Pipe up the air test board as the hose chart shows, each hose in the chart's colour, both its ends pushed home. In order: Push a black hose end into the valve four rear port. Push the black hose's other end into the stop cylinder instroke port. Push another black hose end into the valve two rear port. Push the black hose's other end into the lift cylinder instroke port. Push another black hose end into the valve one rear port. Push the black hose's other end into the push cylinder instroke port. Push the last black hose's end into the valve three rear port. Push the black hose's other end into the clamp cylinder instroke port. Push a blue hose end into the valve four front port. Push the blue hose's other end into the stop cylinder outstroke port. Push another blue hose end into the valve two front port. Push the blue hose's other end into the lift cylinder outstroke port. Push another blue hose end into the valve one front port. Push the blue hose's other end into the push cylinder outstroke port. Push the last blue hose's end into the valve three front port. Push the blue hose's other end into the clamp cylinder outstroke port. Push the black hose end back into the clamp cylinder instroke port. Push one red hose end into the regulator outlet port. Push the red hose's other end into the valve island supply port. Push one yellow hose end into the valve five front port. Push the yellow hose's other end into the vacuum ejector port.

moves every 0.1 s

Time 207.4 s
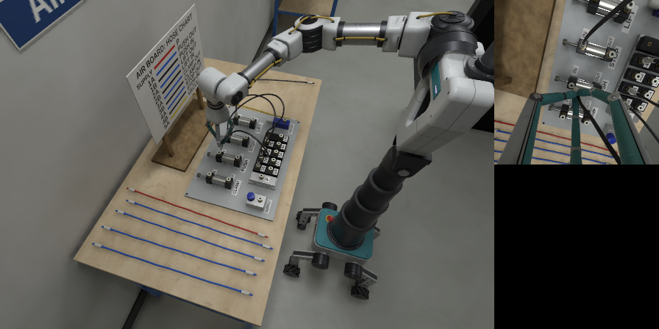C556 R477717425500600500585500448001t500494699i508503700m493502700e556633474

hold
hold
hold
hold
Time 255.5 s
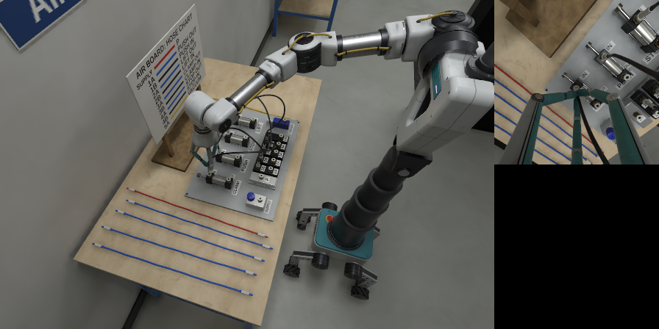C556 R466719401495600499599505488002t500495700i507500700m492506700e549634448

R501505497
R502504497
R502504497
R502504498
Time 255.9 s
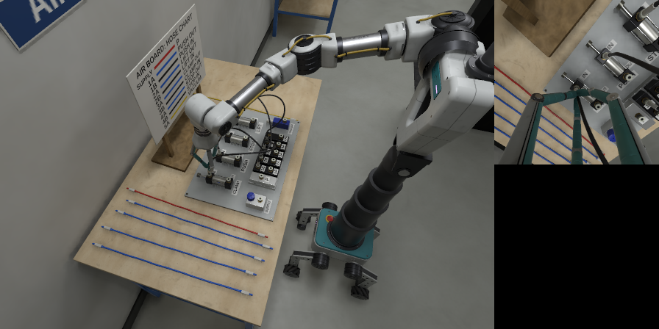C556 R466721400495600499599505487002t500495700i507500700m492506700e549635447

R501503498
R499503499
R497503500
R497506500
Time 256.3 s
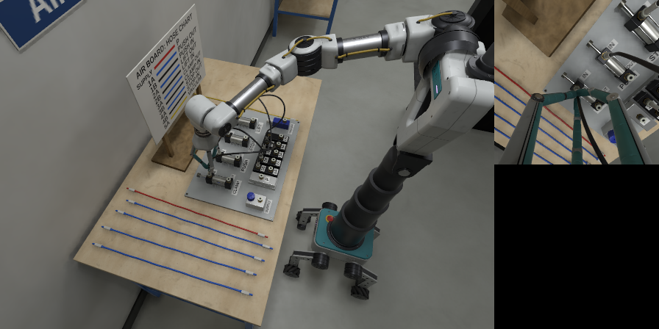C556 R466722400495600499599505488002t500495700i507500699m492507700e549635446

R499508499
hold
R501506499
hold
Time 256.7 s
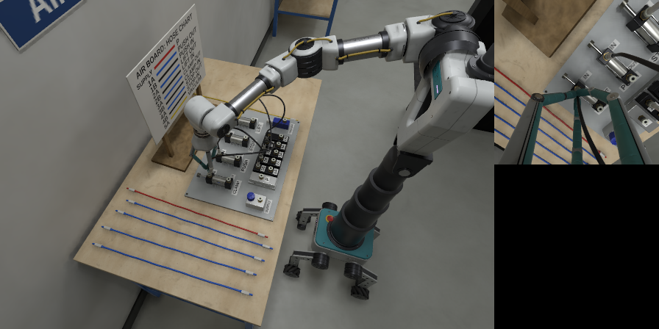C556 R465723400495600499599505488002t500495700i507500699m492506700e549636444

hold
hold
R501507498t500510497i486496496m513491495
R500510498t500514494i481493493m518488492
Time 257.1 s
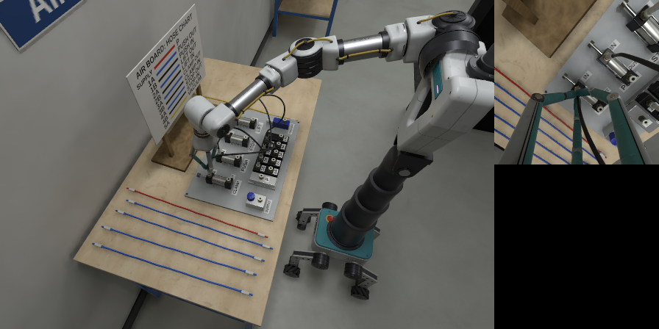C556 R465723400495600499599505488002t500495700i507500699m492507700e549636444

R500513498t500515494i480493492m519487491
R501516498
R502518498i480493493
R501517498
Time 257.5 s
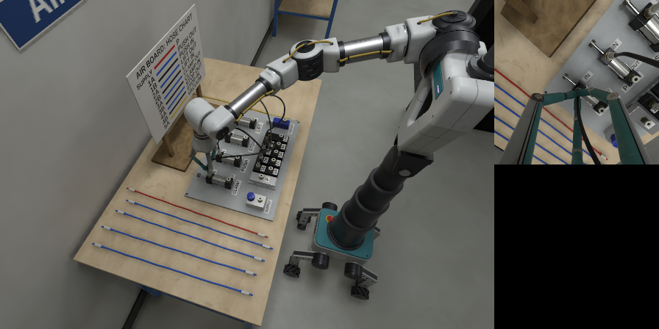C556 R465725400494600499599506488001t500495699i506499698m492507700e549637442

hold
hold
hold
R502511500i481493494
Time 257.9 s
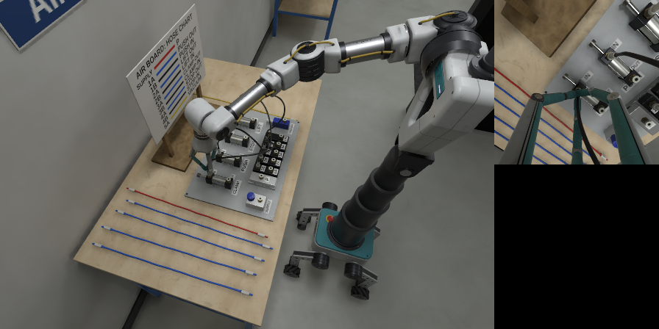C556 R465725400494600499599506488001t500495699i506499698m492507699e549637441

R502505499t500508496i487497496m513490494
R502503500t500496499i500504500m501497498
R501501500t500489500i508509502m494502500
R501498500t500489501i509511503m492503501
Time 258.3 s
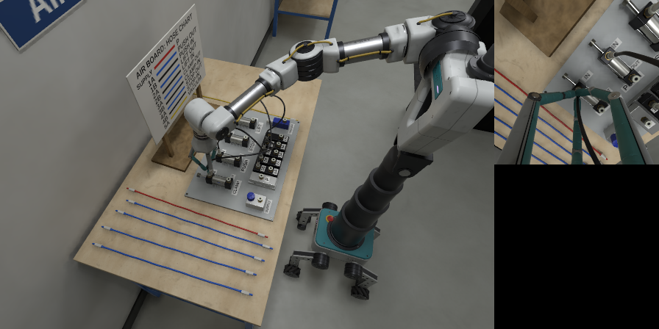C556 R465725400495600499599505488006t500490699i507499696m491507699e550637442

R502494499i511512504m492502501
R503485499m497501500
R502472499i501500500
R501457500i498498499m501500500e497478510
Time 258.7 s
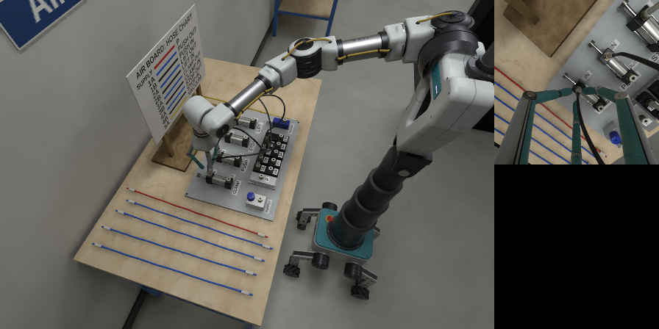C556 R465722400495600499599505488024t500483700i517511700m484509699e549635445

R501445499e495469509
R501435499
R502428498t500497500i502501500m498501500
R502425499t500494500i505503500m495503500
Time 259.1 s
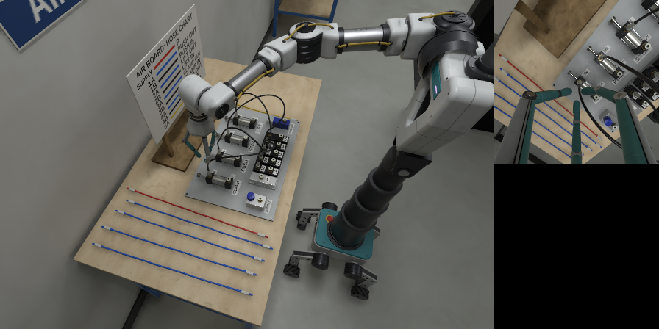C556 R465701400494600499599505487023t500482700i516509699m484509700e548624449

R502426499i505503500m495503500
R502434498t500497500
R501444498e500469493
R501461498
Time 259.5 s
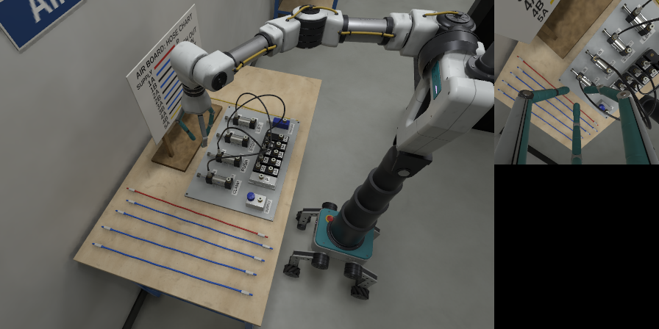C556 R465678400494600499599505487035t500476700i520512699m479512700e547613450

R501476498
R502488498
R501495499
hold
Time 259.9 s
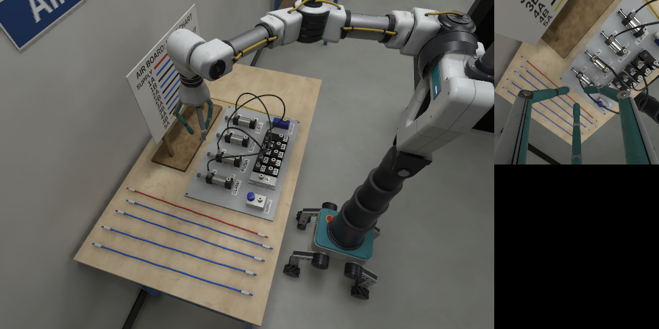C556 R465672400495600499599505488035t500476700i520512699m479512700e547609449

R501499499
hold
hold
B500503500
B500512500
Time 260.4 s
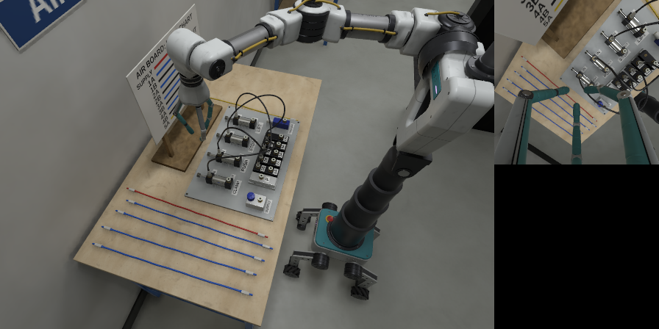C556 R465672400495600499599505487035t500476700i520512699m479512700e547609448

B500525500
B499538500
B499549500
B499557500
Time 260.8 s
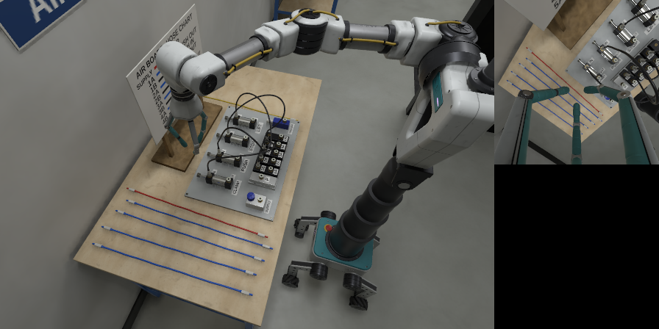C556 R460672383495600498599505488035t500476700i520512699m479512700e543609431

B499562499
B499563499
B500562500
B500558500
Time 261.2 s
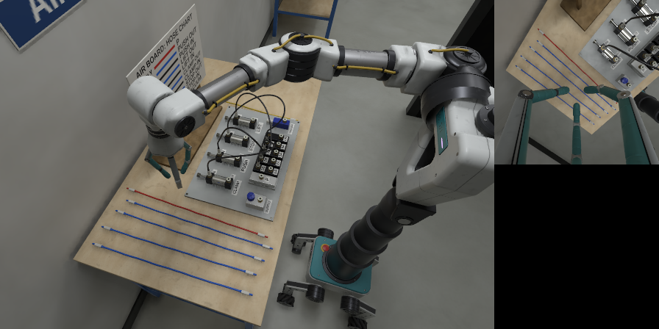C556 R452672355495600499599505487035t500476700i520512699m479512700e535609407

B499552500
B499544500
B499533500
B500521500
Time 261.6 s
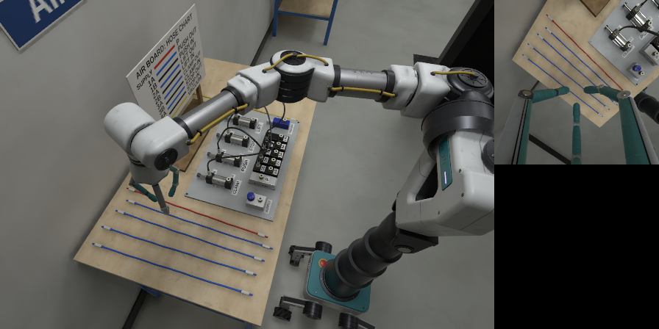C556 R447672338495600500599505487035t500476700i520512699m479512700e530609390

hold
hold
hold
hold
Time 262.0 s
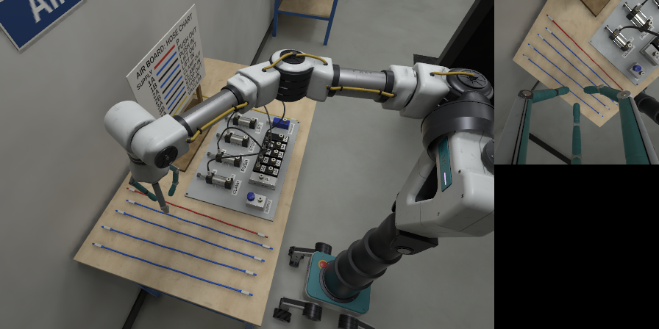C556 R447672341495600499599505487035t500476700i520512699m479512700e530609390

hold
hold
R503503497501507501500t500504500i497498500m503498500 B500500500
R505506500501515501500t500505500i496498500m505497500
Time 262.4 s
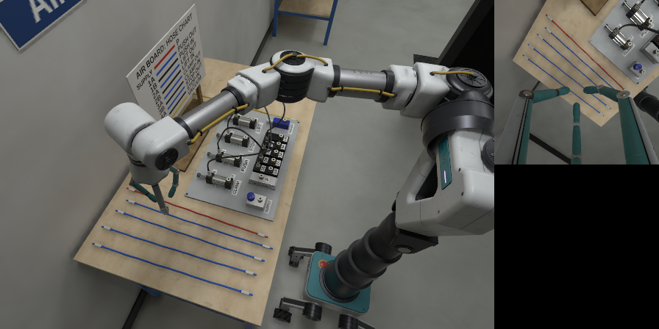C556 R447672339494600499598505483030t500479700i519511699m481511700e529609388

R509511502501524502500t500505500i496498500
R511514502501531502500t500501500i499499500m501499500
R514518501501537503500t500505498i494496498m506496498
R514519500502541503500t500502500i498499500m502499500e502509509
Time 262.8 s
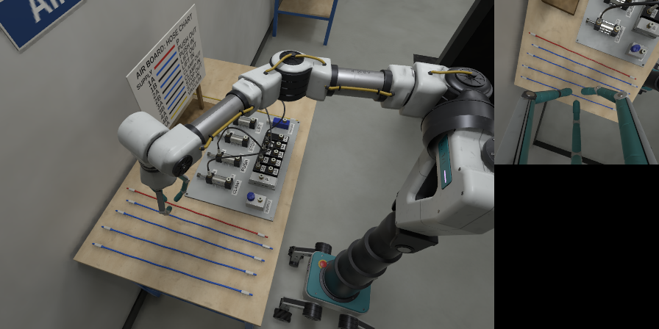C556 R450677341492600502589508454022t500483699i515509699m485508699e530612393

R514520500502542503500t500503499i496498499m504498499
R514519500503543502500t500507498i491495497m509495497
R514520499503543502500t500499501i501500501m499501501
R514520499503543501500
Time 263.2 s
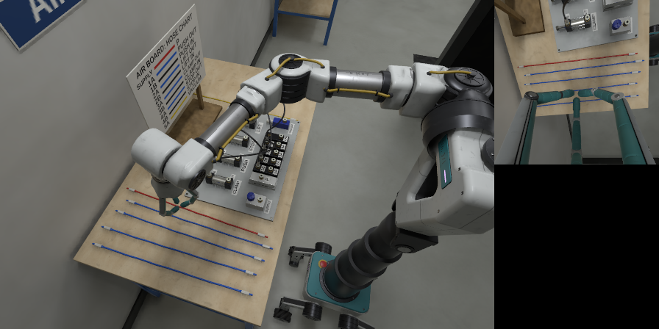C556 R455685342493599510550512414013t500486699i511506698m489506699e530615395

R513520499503543501500
R513520500504543501500t500499500m498501500
R513520500504543501500e498512487
R512520500504543500500e499511486
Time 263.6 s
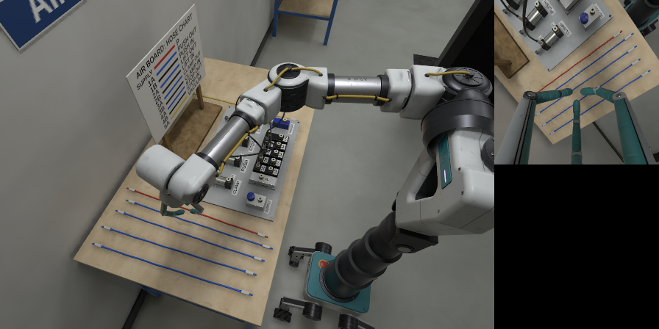C556 R460692343499599517502517401019t500484699i514508700m486508699e530620392

R512520500504543500500e500511487
R512520501503543499500e498513485
R512519501503543499500e500515488
R512520501503543498500e501514488
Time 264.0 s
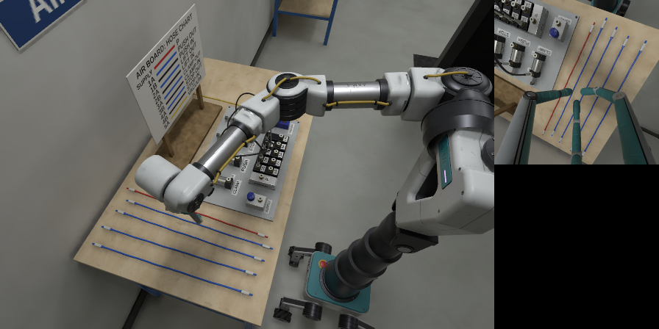C556 R464699343509598518454520414019t500484699i514508700m486508699e530624388

R512520501503543498500
R512520502503543498500
R512520502502543497500
R512520503502542497500
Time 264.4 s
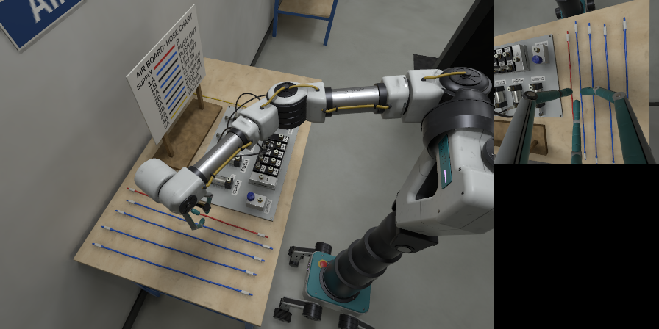C556 R469706344520597513418525448019t500484699i514508700m486508699e530629386

R513520503501542497500
R513520504501542497500e503514511
R513520504501542497500
R512518504501541497500
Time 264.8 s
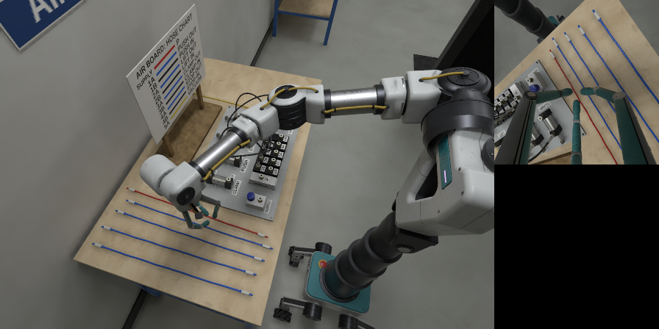C556 R473713345528596503404528493019t500484699i514508700m486508699e531635390

R512516503500537497500
R510513503500531498500
R508509502499522499500
R505505500500513499500
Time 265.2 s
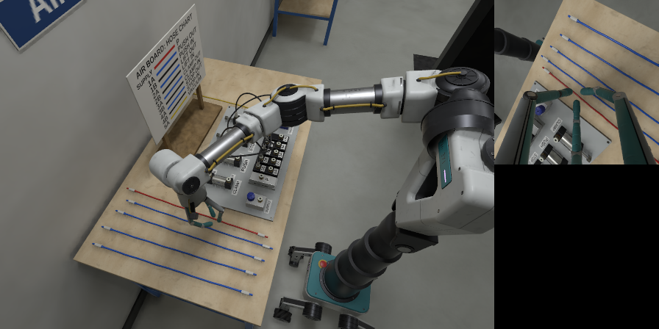C556 R476718345529595492408530526019t500484699i514508700m486508699e534640397

hold
R501500498500502500500
hold
hold
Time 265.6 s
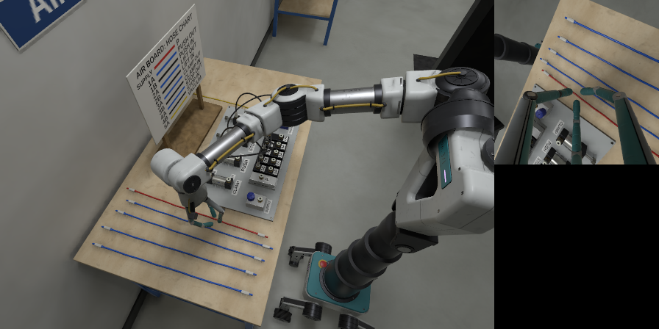C556 R476718345530595491409531529019t500484699i514508700m486508699e535641398

R501499499
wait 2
R505510497
R510522496
R517538494
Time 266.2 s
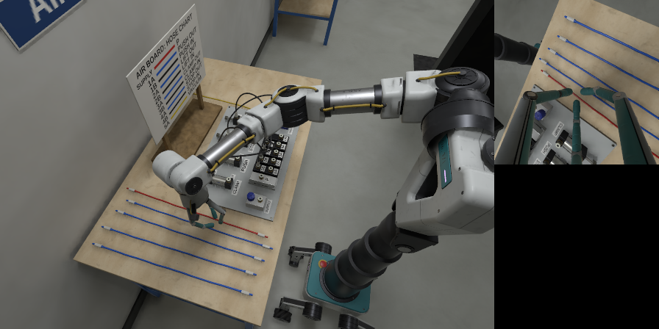C556 R477721345529595491409531529019t500484699i514508700m486508699e535643398

R520547493500501500500e509525502
R521551494e510526501
R518547494e509523498
R513538495
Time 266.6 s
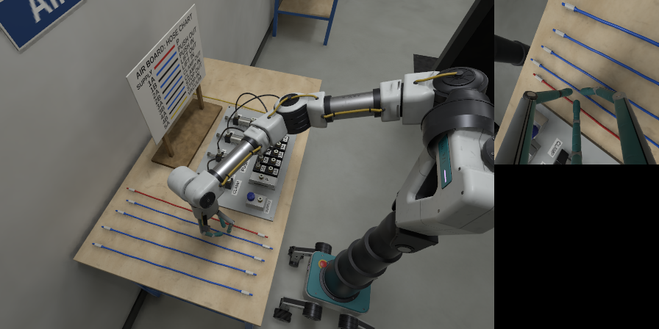C556 R484738343530595491410531530019t500484699i514508700m486508699e539651399

R507527496
R504516498
R502508498
hold
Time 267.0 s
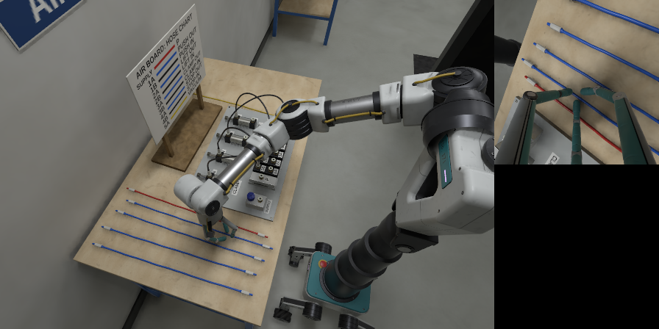C556 R485745342530595491410531530019t500484699i514507699m486508699e540655398

R501501499i500501500
Rt500503500i498499500m502499500
Rt500505500i496498500m504498500
Rt500505500
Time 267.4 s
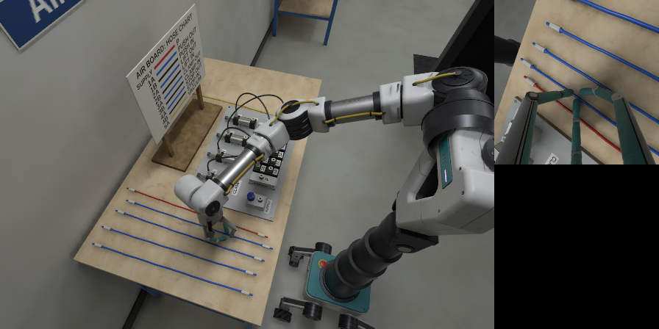C556 R485745342529595491410531530012t500488699i511505699m488506699e540655397

Rt500505500i496499500m504499500
Rt500505500i496499500m504499500
Rt500505500i496499500
Rt500506500i497498501m503498501
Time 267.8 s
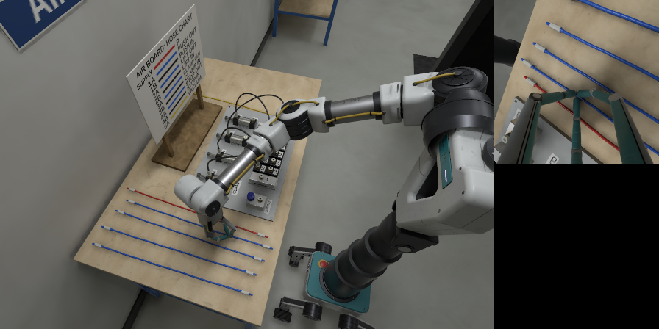C556 R485745342529595491410531530005t500491700i506504699m491506699e540655397

Rt500506499i497498500m504498500
Rt500501499i496497500m505497500
Ri495497500m506496500
hold
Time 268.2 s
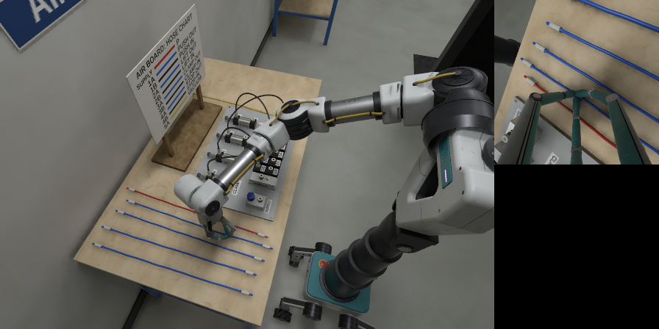C556 R485745342529595491410531530002t500492700i505501701m492503701e540655397

Ri493498499m507497499
Rt500505498i493498497m507497497
Rt500509497i488495495m512494495
R504501498t500509497
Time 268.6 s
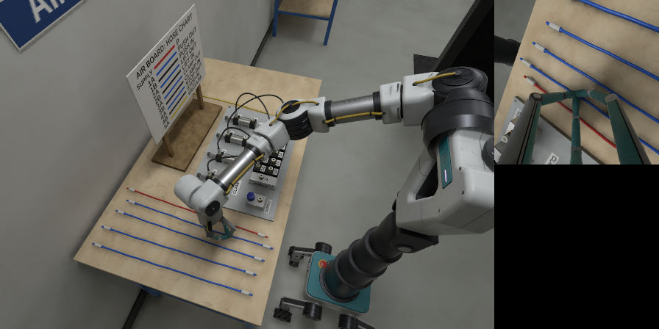C556 R485745342529595491410531530000t500493699i505501700m493503700e540655397

R512500496i488495495
R523500492
R537501488
R548501484
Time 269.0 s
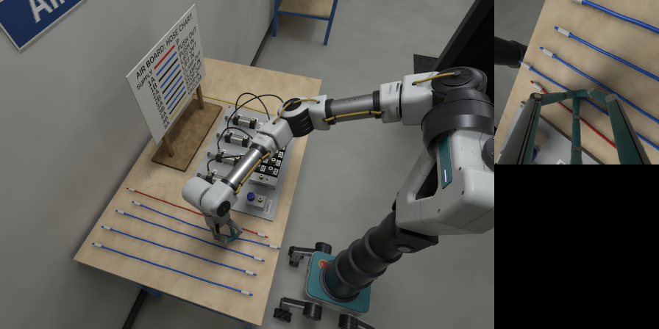C556 R493745340529595491409530530000t500494699i505501700m493503700e542657402

R558501481e516513528
R563501480e517513526
R565501479m512494495e517513522
R564501479e516514517
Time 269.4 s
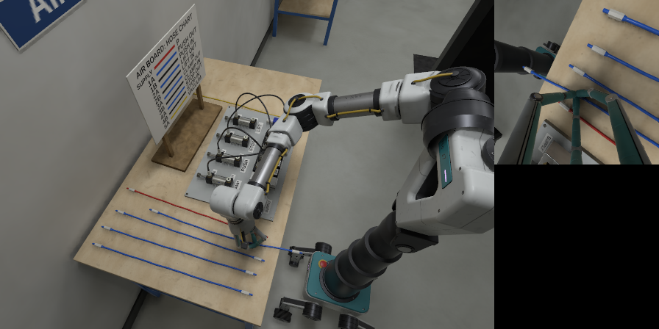C556 R513745333529595491409530530000t500494699i505501700m493503700e547661411

R557501481
R547501485
R533501489
R521501493
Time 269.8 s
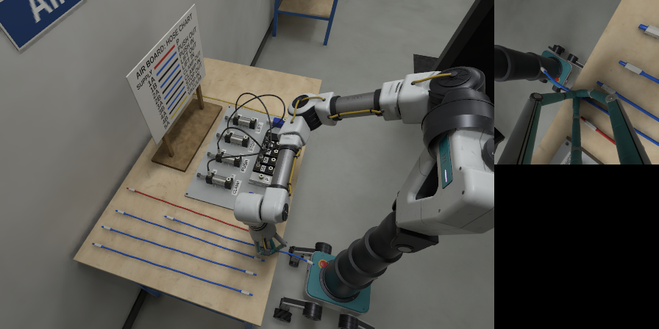C556 R526745329529595491409530530000t500494699i505501700m493503700e552665414

R512501495t500504498i492497496m508496496
Rt500498500i500502498m501500498
Rt500494500i505505499m496503499
Rt500494501i505505500m496503500
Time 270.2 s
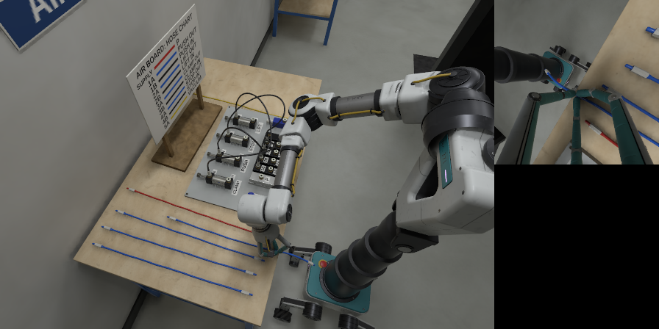C556 R529745328529595491410531530006t500490699i508504699m492505699e552666415

R501500499t500495501i505505501m496503501
R500499499t500497500i505504501m495503501
R499497500t500493500i510507501m489506501
R497494500i511507501m489507501
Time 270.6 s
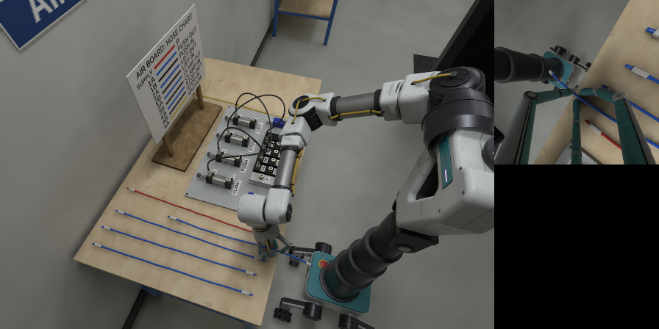C556 R529745328529595491410531530023t500482700i515509699m484509699e552666414

R497491500i509506501m491506501
R497489500500499500500i503502500m498501500
R497491500i498498500m503498500
R498493500i496497500
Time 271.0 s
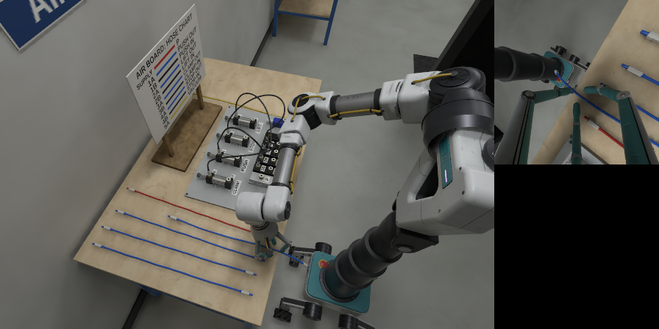C556 R528742329530595491409531529029t500480700i519511700m481511700e551664415

hold
hold
hold
hold
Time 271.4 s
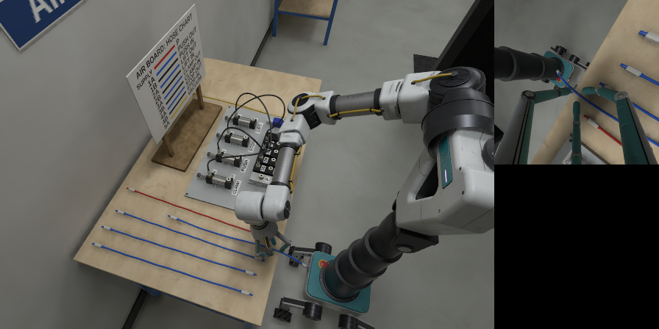C556 R528741329530595491409531529027t500480700i517510700m483510700e551664415

hold
hold
hold
hold
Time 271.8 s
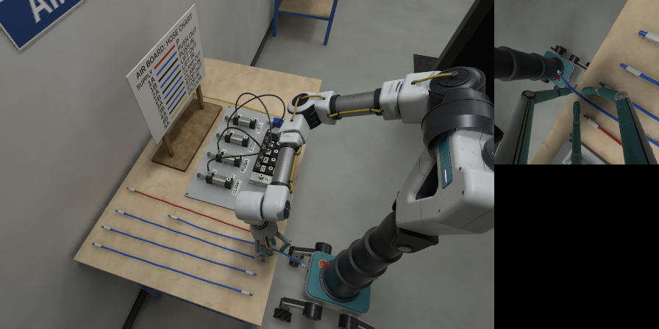C556 R528741329530595491409531529026t500480700i517510700m483510700e551664415

R512500496500500501500
R524501493501500502500
R540506489501500503500
R550511486502500504500
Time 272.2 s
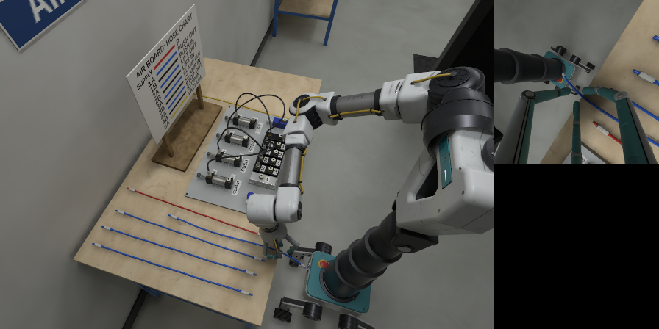C556 R536743327527596492409528529026t500480700i517510700m483510700e553666416

R552522485502500504500
R547531486501500505500e517522498
R535536489501500504500
R523534493
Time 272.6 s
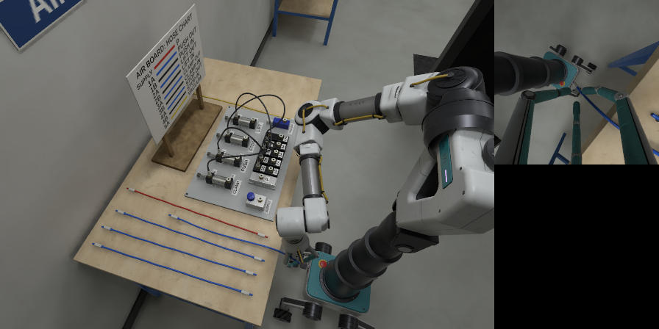C556 R550753323522597493407523529026t500480700i517510700m483510700e559673415

R512525496
R505516497
hold
R501502499
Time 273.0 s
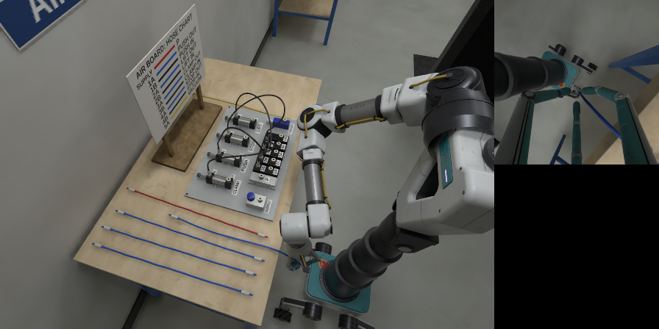C556 R552759322522597493407523529026t500480700i517510700m483510700e561677414

hold
hold
hold
hold
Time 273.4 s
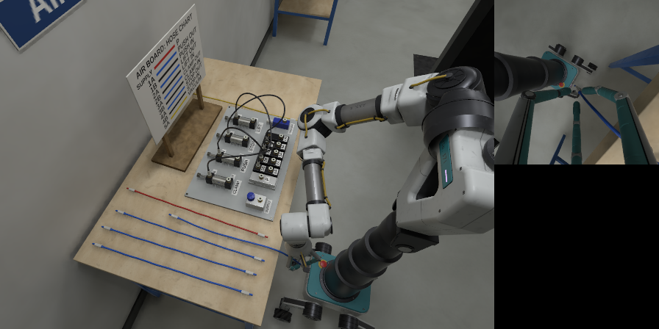C556 R552759322522597493407523529026t500480700i517510700m483510700e561677414

hold
hold
hold
R500500499
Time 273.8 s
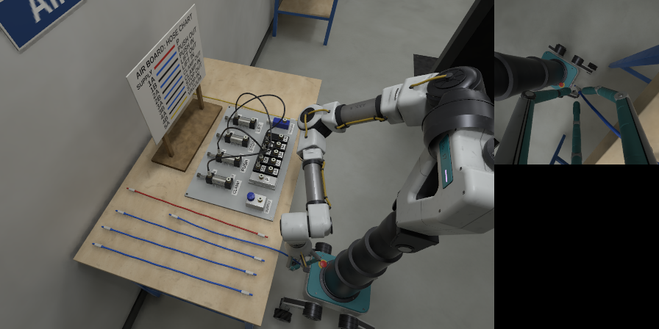C556 R552759322522597493407523529026t500480700i517510700m483510700e561677414

hold
hold
hold
hold
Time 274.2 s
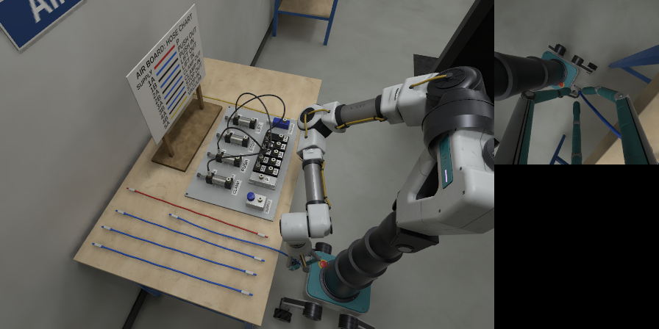C556 R552759322522597493407523529026t500480700i517510700m483510700e561677414

hold
hold
hold
hold
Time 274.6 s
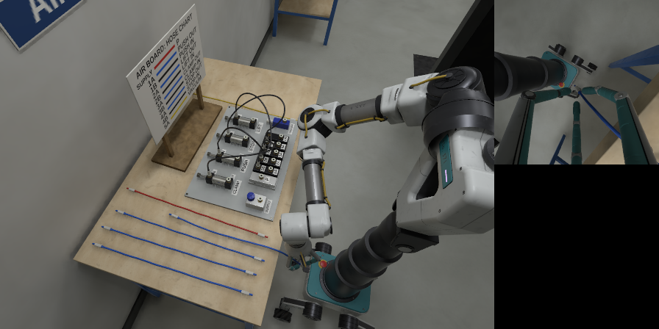C556 R552759322522597493407523529026t500480700i517510700m483510700e561677414

hold
R499503499500499498500
R497508499500498495500
R495513499499498492500
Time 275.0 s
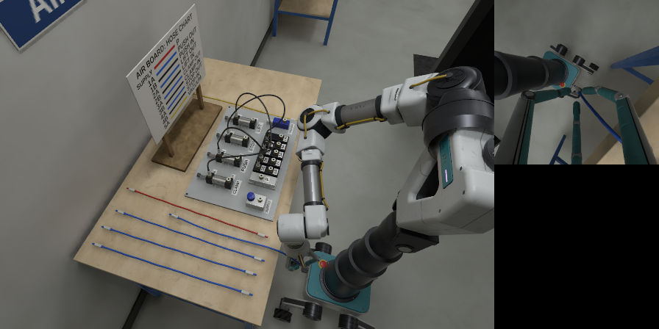C556 R552761322525597494408526528026t500480700i517510700m483510700e561677414

R495517499499498490500
R495517499499498490500
R496515499499498491500t500503500i497498500m503498500
R497510499499498494500t500503499i496498499m504498499
